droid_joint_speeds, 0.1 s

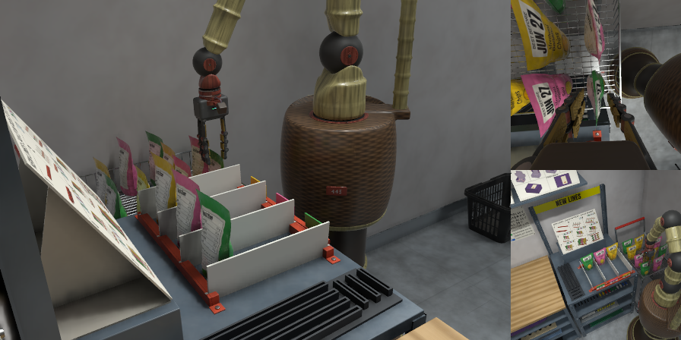R joints 67 -1 44 111 0 26 75, 185 -367 65, -1 1 -100, -62 78 1, 46. Torso joints 259. Base. Camera 1493 -22 600, -90 -15 -40, -15 99 -3

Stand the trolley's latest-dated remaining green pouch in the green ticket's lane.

[0.00, 0.28, 0.19, -0.14, 0.00, -0.33, 0.00, 0.65, 0.000, 0.000, 0.000, 0.00]
